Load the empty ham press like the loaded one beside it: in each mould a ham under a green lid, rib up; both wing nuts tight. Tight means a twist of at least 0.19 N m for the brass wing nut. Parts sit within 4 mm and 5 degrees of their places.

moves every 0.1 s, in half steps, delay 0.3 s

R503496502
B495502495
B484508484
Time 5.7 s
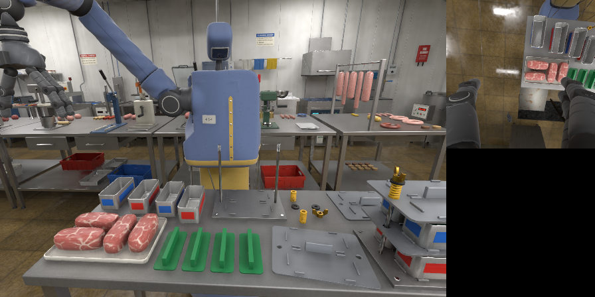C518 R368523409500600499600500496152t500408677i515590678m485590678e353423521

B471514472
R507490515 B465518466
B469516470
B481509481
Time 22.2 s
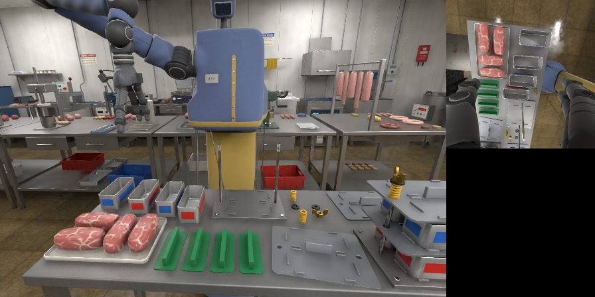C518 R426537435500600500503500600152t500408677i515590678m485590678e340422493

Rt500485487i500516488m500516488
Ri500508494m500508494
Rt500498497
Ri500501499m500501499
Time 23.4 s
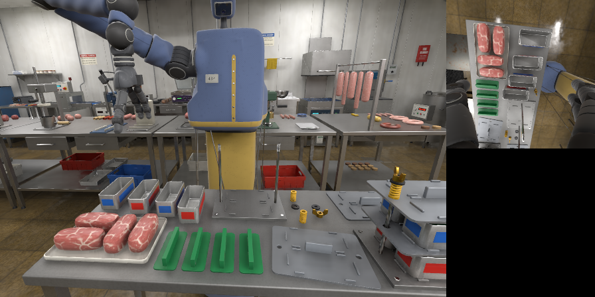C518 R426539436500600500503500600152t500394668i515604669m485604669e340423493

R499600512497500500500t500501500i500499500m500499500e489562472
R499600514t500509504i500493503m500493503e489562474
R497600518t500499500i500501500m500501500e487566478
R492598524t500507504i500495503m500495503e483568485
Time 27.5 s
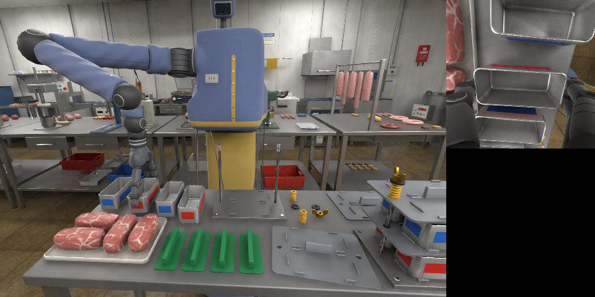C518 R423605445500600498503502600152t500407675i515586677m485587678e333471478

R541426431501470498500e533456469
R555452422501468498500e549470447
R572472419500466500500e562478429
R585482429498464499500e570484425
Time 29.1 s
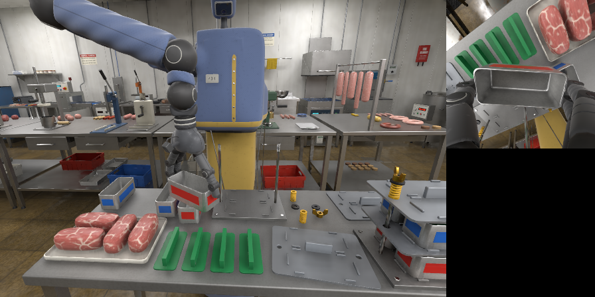C518 R483580402504600504417501556152t500407675i515587677m485587678e391451434

R592532558500466500500
R583534569500466500500
R575538573501470498500
R569542571501474498500
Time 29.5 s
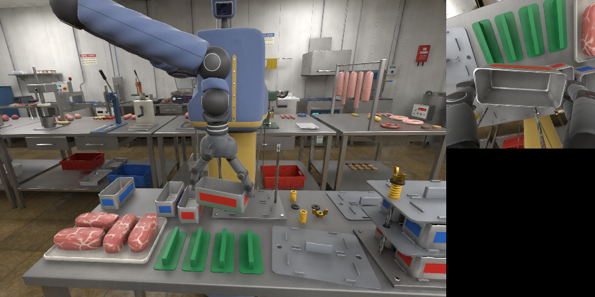C518 R505586408503600506405501531152t500407675i515587677m485587677e410454426

R556542556501480498500
R537538540501488498500e541530488
R522526521
R508510509500498500500
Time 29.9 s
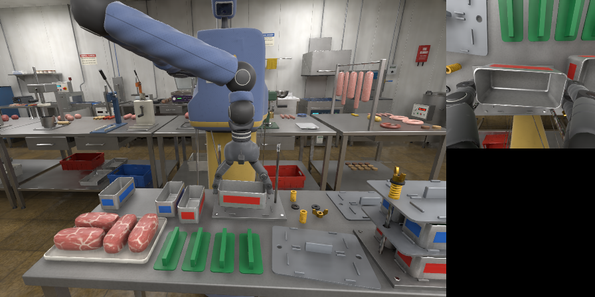C518 R520596422502600507400501510152t500407675i515587677m485587677e424461421

hold
hold
hold
R502494504
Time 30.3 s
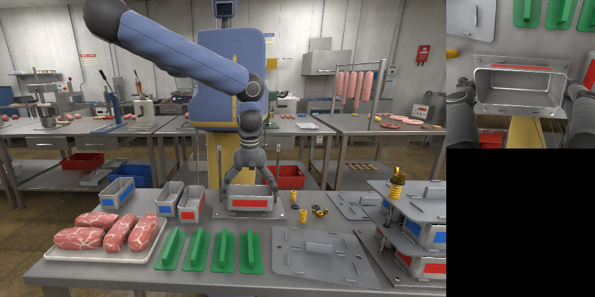C518 R524601426502600507400501506152t500407675i515587677m485587677e427464420

R501494508497502500500
R502494511
R501500508
R503504502499500502500
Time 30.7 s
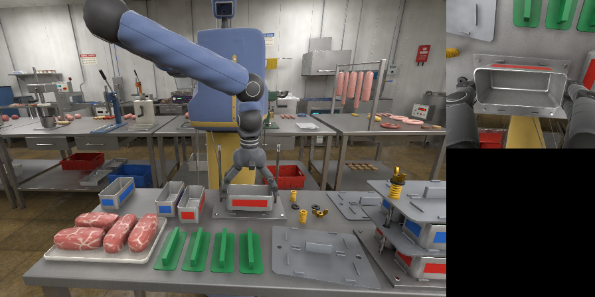C518 R524601426502600507400501506152t500407675i515587677m485587677e427463420

R503504500497500500500
R501500498497500500500
R502500501494500501500
R504500505490500500500
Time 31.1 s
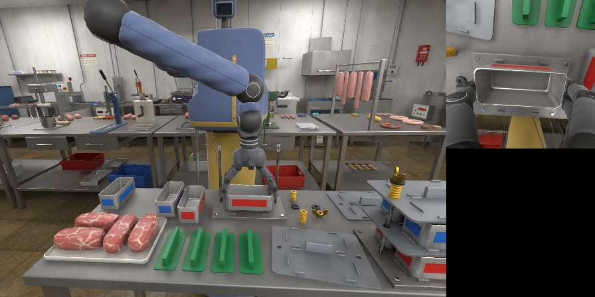C518 R524602427501600505400501507152t500407675i515587677m485587677e428464420

R502500507490500500500
R501502506494500501500
R502504504497500500500
R503506502
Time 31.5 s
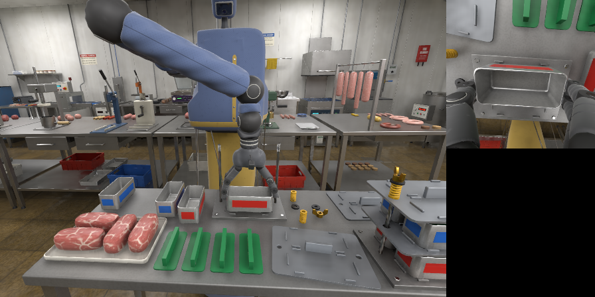C518 R524603428501600500400501507152t500407675i515587677m485587677e429464420

R502506501
hold
hold
hold
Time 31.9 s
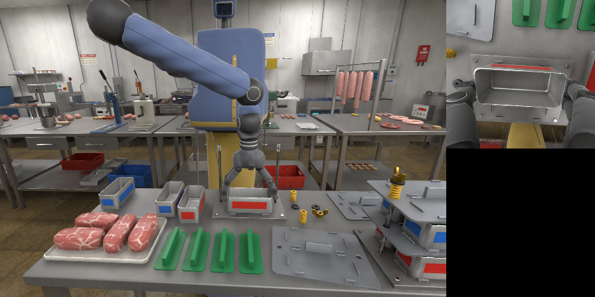C518 R524605428501600499400501507152t500407675i515587677m485587677e430465420

R503496502t500522507i500483504m500484504
Rt500509503i500493502m500493502
R502494501t500499500i500501500m500501500
R502490501t500498499i500501500m500501500
R502476501t500497499i500503500m500503500
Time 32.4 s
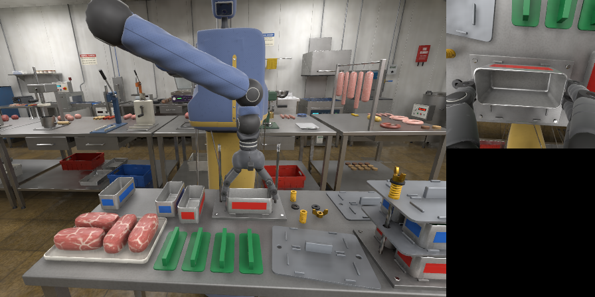C518 R524605428502600499400502507152t500407675i515587677m485587677e429465420

R503464502t500497498i500503500m500503500
R503462502t500492495i500511496m500511496
R502468501i500510495m500510495
R502480501t500496498
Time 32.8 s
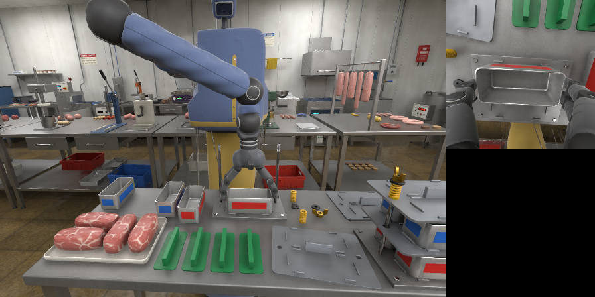C518 R524603428502600499400502507152t500404674i515590677m485590677e429464420

Ri500503498m500503498
Rt500501501
hold
R502494501
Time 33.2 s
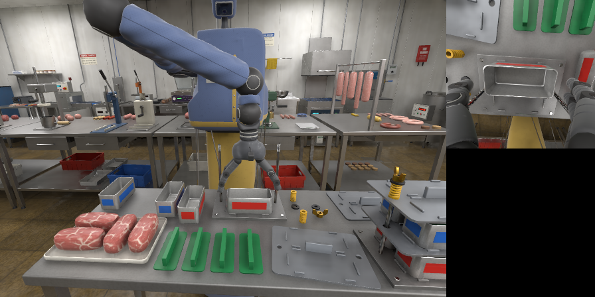C518 R523597428501600498400502507152t500397670i515600672m485600672e428459421

R500474497499502502500
R496454489499506502500e488466509
R486448472500518500500e473464513
R476452458500530500500
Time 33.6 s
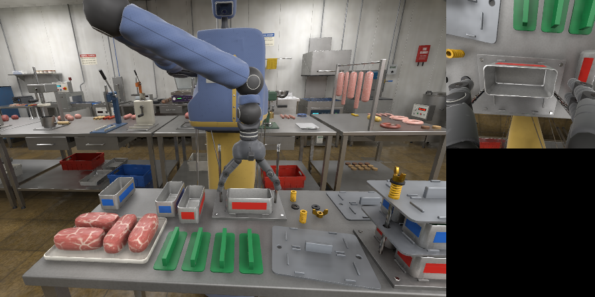C518 R524596428501600499400501507152t500398671i515600672m485601672e428459421

R471464449502536501500
R472476450502536501500
R474486451500538500500
R472492457500538500500
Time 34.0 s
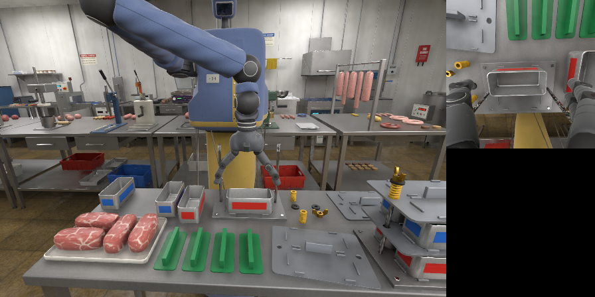C518 R519586421501600498403501522152t500398671i515601672m485601672e421452424

R465496467499536502500
R459500477499536502500
R461508496499536502500
R462516511500536500500
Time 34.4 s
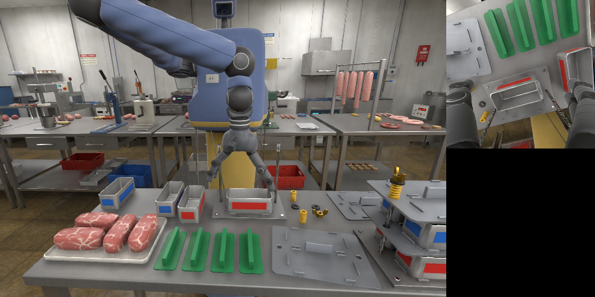C518 R514584411501600499411501545152t500398671i515600672m485601672e416453425

R465520524500536500500e462520507
R466518529500536500500
R469514532499536502500
R466512532499536502500
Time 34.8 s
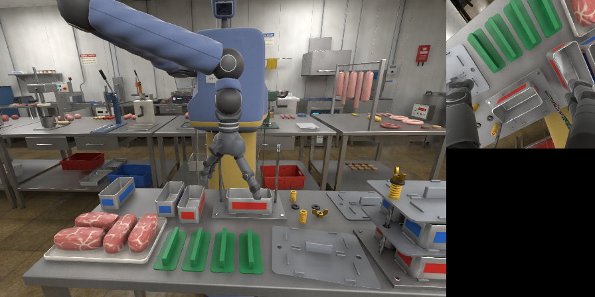C518 R504586410501600499428501570152t500398671i515600672m485601672e406457427

R463510530500536500500
R461510529502536501500
R459508529502536501500
R457504528500536500500
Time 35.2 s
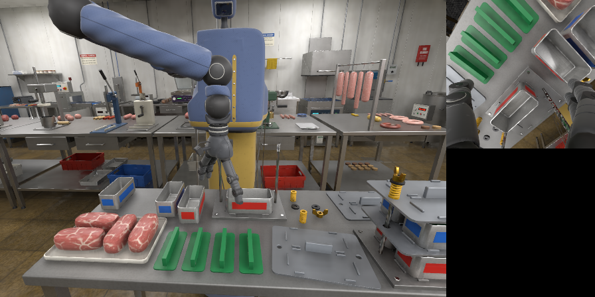C518 R496589416500600498450502586152t500398671i515600672m485601672e397460429

R454502528500536500500
R450504530502536501500e448506524
R447508531502536501500
R446512530500536500500
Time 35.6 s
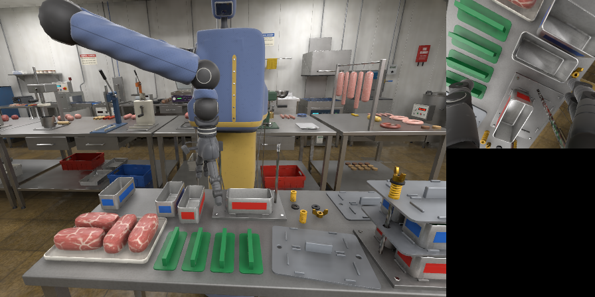C518 R487591422500600499475501597152t500398671i515600672m485601672e387463433

R457522525500528500500
R471528519500518503500
R488520509500508503500
hold
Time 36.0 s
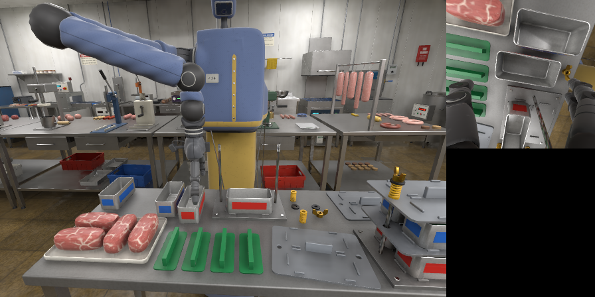C518 R477593427500600499498501600152t500398671i515600672m485601672e378465437

hold
R500496503
R500500503
R500520503
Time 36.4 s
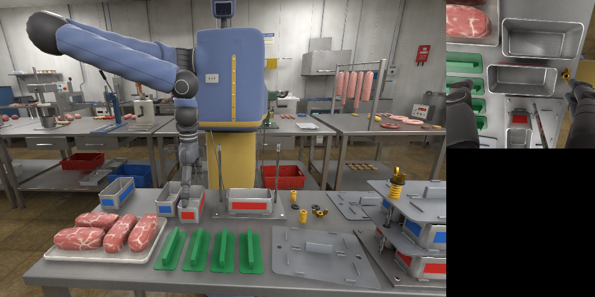C518 R473598429500600499507501600152t500398671i515600672m485601672e375468438

R500542503498500499500
R500548503e493536500
R500540503e498530499
R504522505e498518499
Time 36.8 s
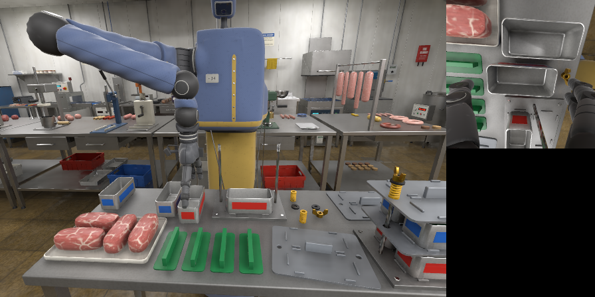C518 R472599429500600499507501600152t500398671i515600672m485601672e375470438

hold
hold
R502498501
hold
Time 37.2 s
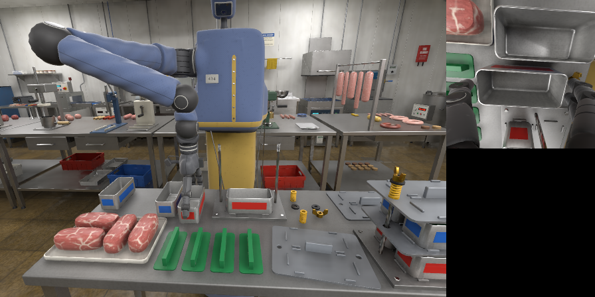C518 R472608430500600499507501600152t500398671i515600672m485601672e376476437

hold
hold
hold
hold
Rt500510506i500493505m500493505
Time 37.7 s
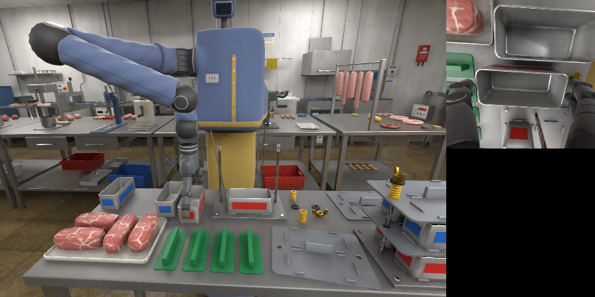C518 R472608430500600499507501600152t500398671i515600672m485601672e376476437

Rt500514506i500489506m500489506
Rt500513504i500488505m500488505
Rt500508501i500488503m500488503
R503498500t500497499i500498501m500499501
Rt500507504i500495503m500495503
R502496501t500518507i500489505m500489505
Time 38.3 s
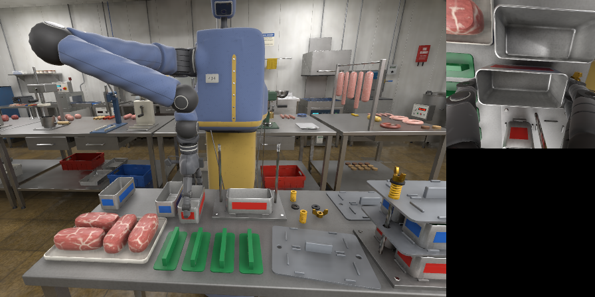C518 R472608430500600499507501600152t500410676i515592677m485591677e376476437

Rt500521507i500485505m500485505
Rt500527508i500479506m500479506
hold
Rt500525508
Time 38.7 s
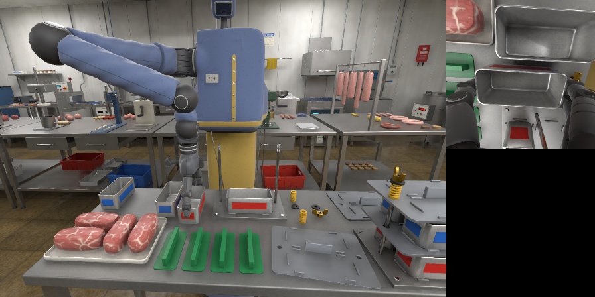C518 R472608429500600499507501600152t500409676i515591677m485591677e376475437

Rm500481505
hold
R502482501
R502454501
R504420501500498500500
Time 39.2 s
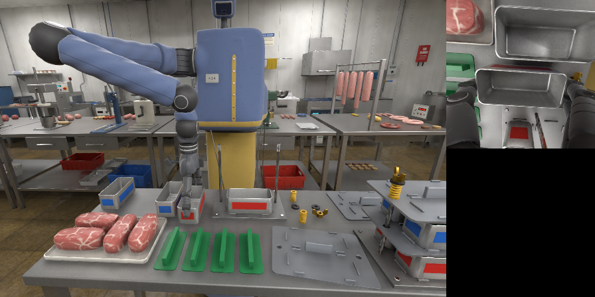C518 R472608429500600498507502600152t500408676i515589678m485589678e376475437

R506394505500494500500e486428519
R509384504500488500500e489418522
R511382506503480500500e492418524
R514382505503474500500e491422526
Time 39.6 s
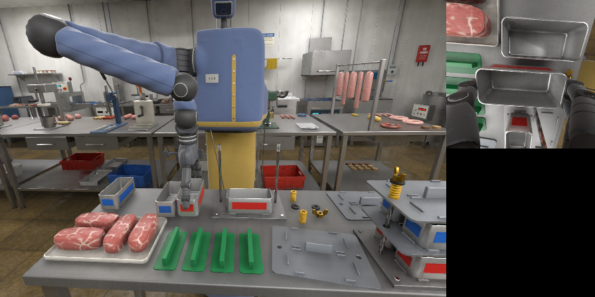C518 R472597429500600498505502600152t500408676i515589678m485589678e374470438

R515382506501472498500e496420529
R520382510501470498500e499422529
R527384515501466498500t500527507i500482505m500482505e504424528
R534388518501464498500e509430524
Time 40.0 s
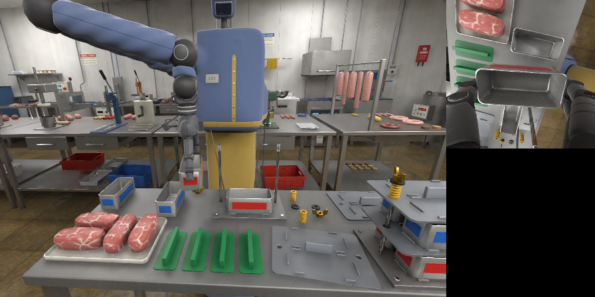C518 R474572430501600499490502599152t500408676i515589678m485589678e373452443

R543392522501464498500e517432520
R556402529501464498500e530438513
R573418536501462498500e546446502
R586442546501460498500e566436499
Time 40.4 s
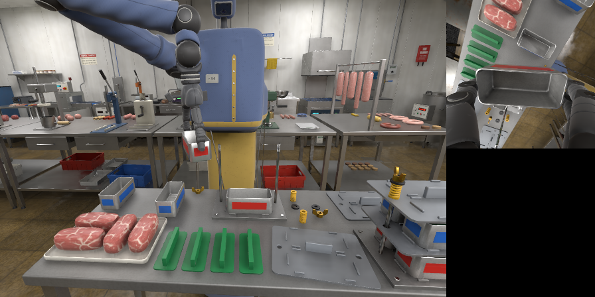C518 R479549434503600499466502594152t500410677i515590677m485590677e374435449

R591468552501460498500e581432495
R587500557503462500500e580462479
R577538554504462498500e571508461
R560568547502462497500e561540451
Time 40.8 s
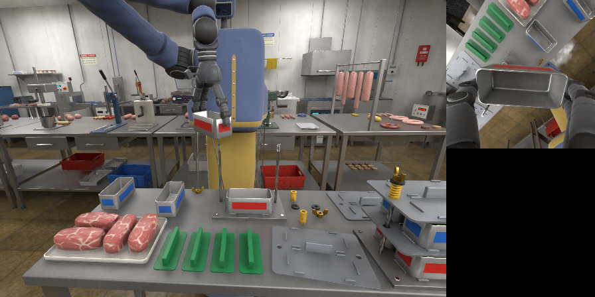C518 R494535442503600500440502580152t500410677i515590677m485590677e386421450

R542588541502462497500e554558448
R530602537502462497500e546570447
R526606532502462497500e548580448
R527606525501464498500e547580450
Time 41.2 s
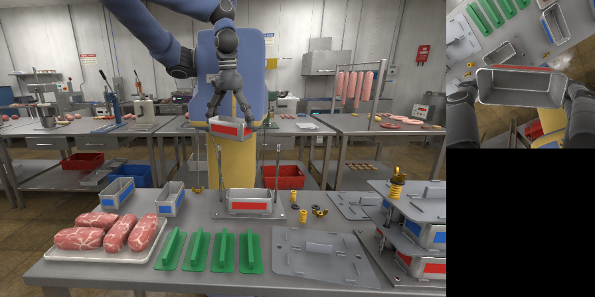C518 R509544452503600502420501560152t500410677i515590677m485590677e404418442

R528606516501466498500e549586454
R533604502501468498500e548584458
R535600486501470498500e548580466
R537596470500472500500e547576470
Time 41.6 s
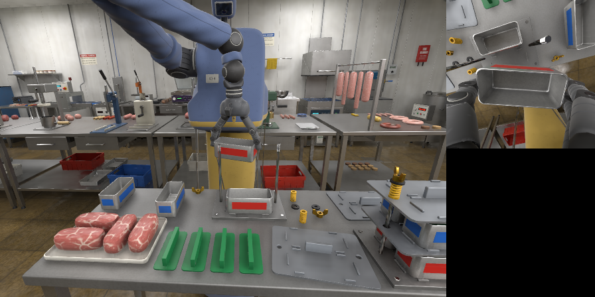C518 R514568458503600505407501536152t500410677i515590677m485590677e416434431

R537588463500476500500e541570475
R531574465500482500500e523572479
R519558477498488499500e506570485
R510538490498494499500e499548492
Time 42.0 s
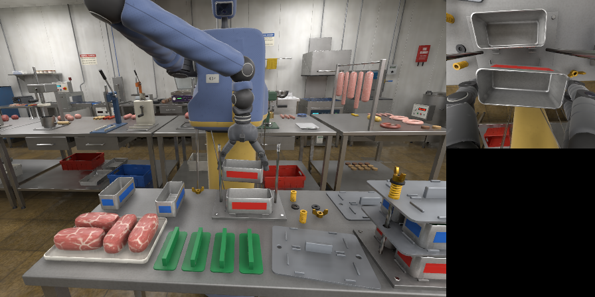C518 R522590454502600507401501515152t500410677i515590677m485590677e428451423

R504514501498498499500e500518497
R503498502
hold
hold
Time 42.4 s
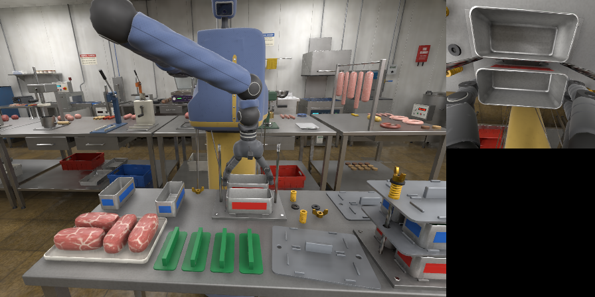C518 R525602449502600508400501506152t500410677i515590677m485590677e432464420

hold
R503498502499500502500
R503502502
R503506502
R502506501498500499500
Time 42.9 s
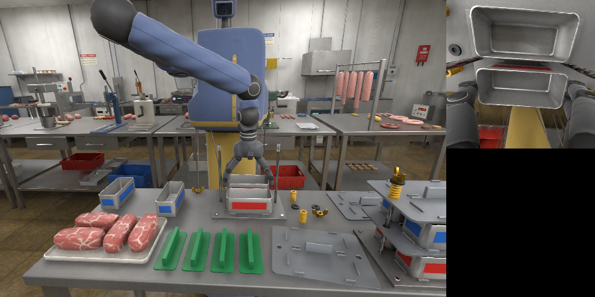C518 R525601449502600507400502507152t500410677i515590677m485590677e433464419

R503502500497500500500
R501500498494500501500
R503500502493500500500
R502500507492500501500
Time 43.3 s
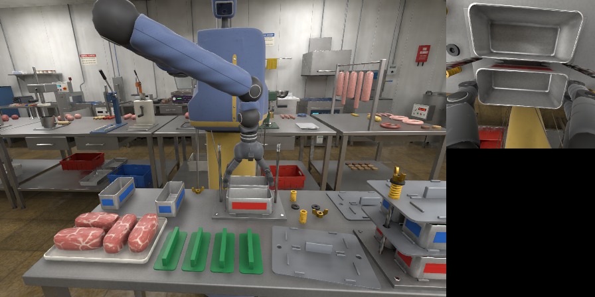C518 R525603450502600506400502506152t500410677i515590677m485590677e433466419

R502500507492500501500
R502502504494500501500
R502506501
R502508501499500502500
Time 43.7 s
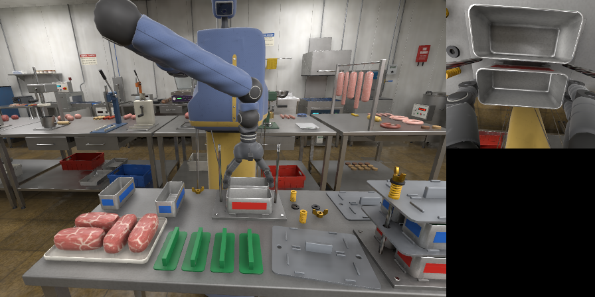C518 R526604450502600502400502507152t500410677i515590677m485590677e435465419

R502496501
hold
hold
hold
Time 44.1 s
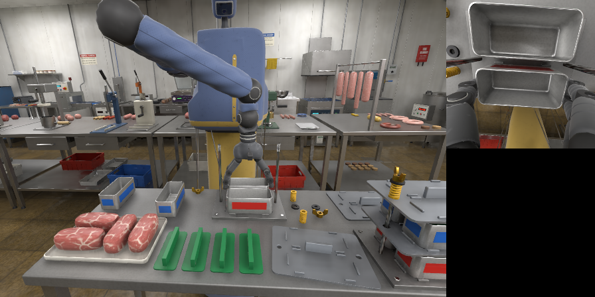C518 R525605450502600499400502507152t500410677i515590677m485590677e436466419

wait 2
Rt500519506i500486505m500486505
R503496500t500506503i500495502m500495502
R503494500t500499500i500501500m500501500
R502490501t500498500i500502500m500502500
R503478502t500498499i500503499m500503499
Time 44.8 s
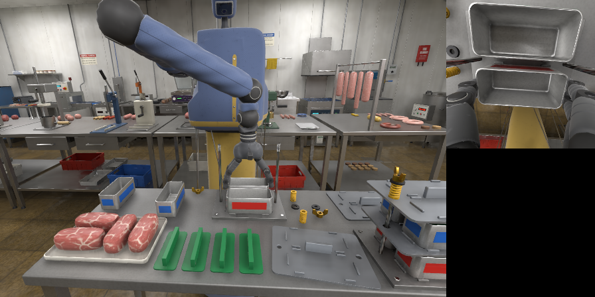C518 R525605450502600499400502507152t500410677i515590677m485590677e436466419

R503466502t500497499i500503499m500503499
R503462502t500491495i500509495m500509495
R500466503i500507495
R502480501i500505497m500505497
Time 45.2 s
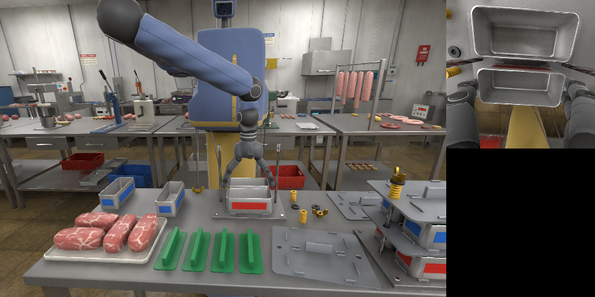C518 R526602450501600499400501507152t500407676i515593677m485593677e436464419

R502492501
Rt500500499
hold
R500496503t500510506i500495503m500495503
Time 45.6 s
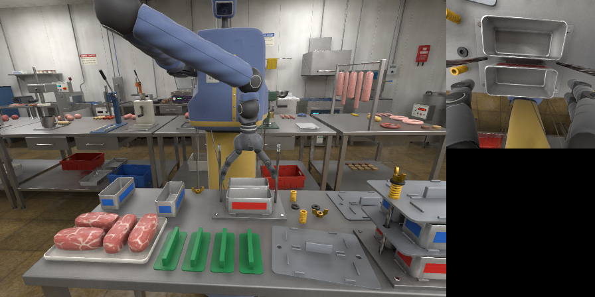C518 R525596450501600499400501506152t500398671i515600672m485601672e435459420

R491478508t500511506i500487506m500488506
R475458514t500511505i500487506m500488506
R447452525t500509501i500489503m500489503e441460516
R423460537i500489501m500489501e419464519
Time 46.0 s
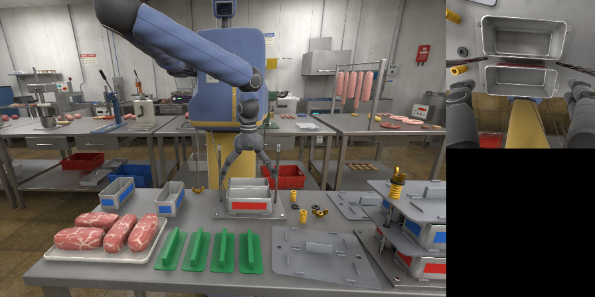C518 R525596450501600499400501506152t500403674i515598674m485598674e435459420

R406474540t500502500i500488500m500488500e406476523
R399484532t500503500i500488500m500489500e394488526
R395492514t500510500i500489500m500489500e386494533
R394500496t500510500i500488500m500489500e376498540
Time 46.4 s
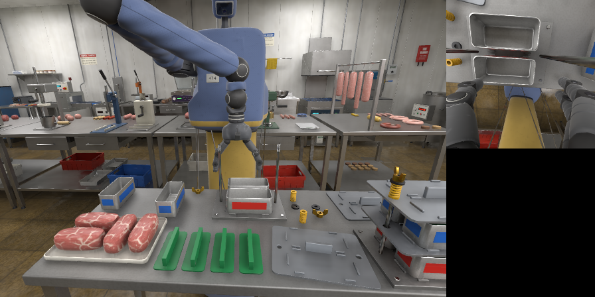C518 R509587457502600499400502506143t500414677i515580678m485580678e419450424

R398504477t500510500i500488500m500489500e371504547
R400508464t500508500i500488500m500488500e379508552
R404512452500500503500t500508500i500488500m500488500e385510554
R410514443t500508500i500488500m500488500e395512554
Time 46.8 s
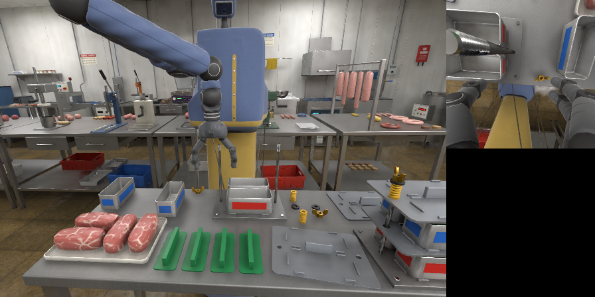C518 R489586457502600499400502506121t500424677i515567678m485568678e401449430

R415512437500500503500t500509500i500488500m500488500e405512554
R414512434t500510500i500488500m500488500e415508554
R417514434t500510500i500495500m500490500
R421512429t500510500i500495500m500495500
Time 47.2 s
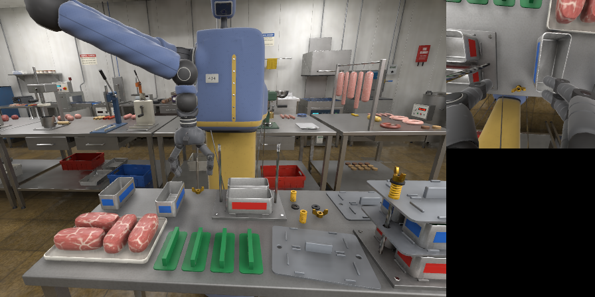C518 R469589446501600500400501506097t500434677i515552678m485553678e377451441

R423510426t500510500m500497500
R425508423500500503500t500511500e459508532
R431508419t500501500i500498500m500497500e473502523
R433508416t500507499i500492499m500492499
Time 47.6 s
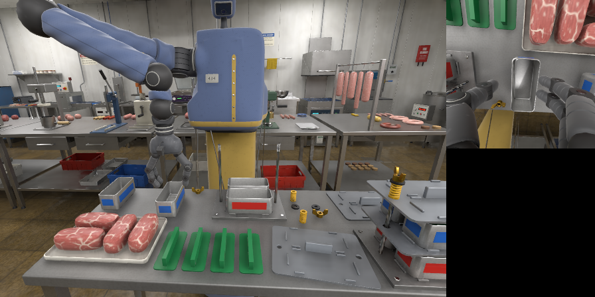C518 R451592431501600500400501506075t500446677i515544678m485543678e361453452

R436508415t500501500i500499500m500499500
R436510415t500510498i500495499m500495499
R439514418t500502500i500503500m500504500e500512497
R444518424m500503500e495528496
